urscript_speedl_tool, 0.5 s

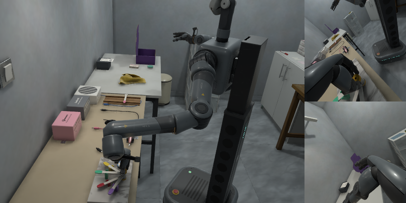R 189 433 1852, -96 25 13, 11 -10 99, 96, tips 17 -13 122, 29 106 123, 6 107 125, -18 107 121. L -81 749 801, -1 100 0, -13 0 -99, 19, tips 17 -28 124, 25 -64 124, 6 -63 124, -13 -42 57. Camera 818, 2 46 89, 100 -5 0

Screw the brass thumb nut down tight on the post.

speedl(in_tool([0.000, 0.001, -0.001, 0.00, 0.00, 0.00]), a=5) # right
rq_move(0) # right
set_thumb([0.000, 0.000, 0.000]) # right
set_index([0.000, 0.000, 0.000]) # right
set_middle([0.000, 0.000, 0.000]) # right
set_ring([0.000, 0.000, 0.000]) # right
speedl(in_tool([-0.002, 0.002, 0.000, 0.00, 0.00, 1.39]), a=5) # left
rq_move(244) # left
set_thumb([0.000, 0.000, 0.000]) # left
set_index([0.000, 0.000, 0.000]) # left
set_middle([0.000, 0.000, 0.000]) # left
set_ring([0.000, 0.000, 0.000]) # left
